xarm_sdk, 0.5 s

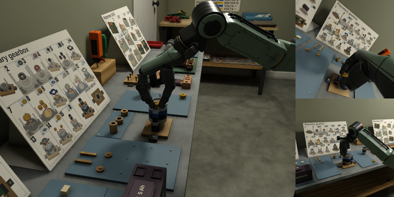R 586 -22 105, 1 1 -100, 81 -58 0, 11, tips 17 40 148, 31 62 148, 8 78 150, -13 52 68. Camera 753 659 437, -19 -89 -42, -98 21 0
arm.set_servo_cartesian([586.1, -22.0, 105.4, -180.0, -0.5, 54.5])
arm.set_gripper_position(85)
arm.move_thumb(17.0, 39.6, 147.8)
arm.move_index(30.7, 62.4, 148.4)
arm.move_middle(8.5, 78.0, 150.2)
arm.move_ring(-13.3, 52.1, 67.5)

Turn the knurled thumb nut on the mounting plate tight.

arm.set_servo_cartesian([582.6, -28.3, 105.1, -179.7, -0.1, 53.8])
arm.set_gripper_position(213)
arm.move_thumb(18.2, 32.3, 148.0)
arm.move_index(30.4, 78.5, 148.9)
arm.move_middle(8.3, 85.5, 150.1)
arm.move_ring(-13.3, 50.6, 72.5)
